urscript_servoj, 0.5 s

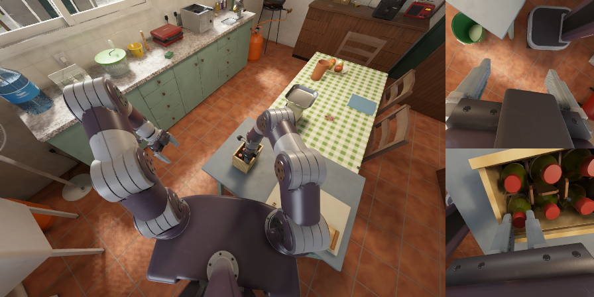R joints -12 51 32 77 0 20 134, 460 -100 131, -1 0 -100, 86 -52 -1, 23. L joints 33 21 32 97 24 48 -150, 361 301 306, -5 -40 -92, -99 14 0, 94. Torso joints 872. Base. Camera 12 9 953, 52 6 -85, 11 -99 0
servoj([-0.2179, 0.8960, 0.5585, 1.3411, -0.0028, 0.3564, 2.3338]) # right
rq_move(192) # right
servoj([0.5724, 0.3664, 0.5616, 1.6985, 0.4249, 0.8338, -2.6201]) # left
rq_move(0) # left
set_torso([0.872])
set_base([0.000, 0.000, 0.0000])

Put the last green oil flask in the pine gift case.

servoj([-0.2194, 0.9272, 0.5628, 1.3213, -0.0026, 0.3375, 2.3347]) # right
rq_move(254) # right
set_base([0.000, 0.000, 0.0001])
